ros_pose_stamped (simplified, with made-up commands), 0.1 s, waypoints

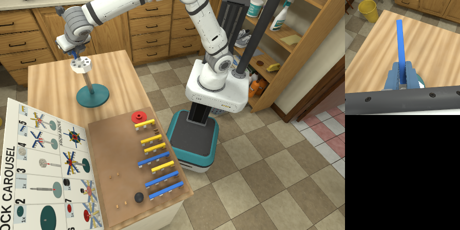R 354 -612 1123, -23 -59 -77, -93 36 0, 11. Base. Camera 892 -51 1605, -60 -10 -80, -28 96 9
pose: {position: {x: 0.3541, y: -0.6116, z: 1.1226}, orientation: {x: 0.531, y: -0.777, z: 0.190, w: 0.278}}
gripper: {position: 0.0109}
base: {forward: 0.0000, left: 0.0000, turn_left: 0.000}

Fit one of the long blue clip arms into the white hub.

pose: {position: {x: 0.3542, y: -0.6112, z: 1.1216}, orientation: {x: 0.532, y: -0.778, z: 0.189, w: 0.275}}
gripper: {position: 0.0003}
